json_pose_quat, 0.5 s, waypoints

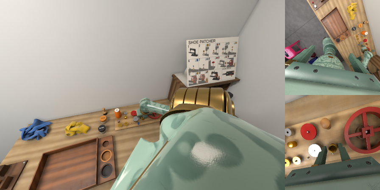R 311 -472 796, 19 -18 -96, -73 -68 -2, 37. L 410 38 1367, 0 0 -100, 0 -100 0, 110. Base. Head -60 42. Camera 86 -73 1448, 37 -64 -67, -87 -50 0
{"right": {"position": [0.311, -0.472, 0.796], "rotation": [0.043, 0.908, -0.398, 0.125], "gripper": 0.037}, "left": {"position": [0.410, 0.038, 1.367], "rotation": [0.000, -1.000, 0.000, 0.001], "gripper": 0.110}, "base": [0.000, 0.000, 0.000], "head": [-1.047, 0.732]}

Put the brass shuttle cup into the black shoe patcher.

{"right": {"position": [0.312, -0.473, 0.796], "rotation": [0.043, 0.908, -0.398, 0.126]}}
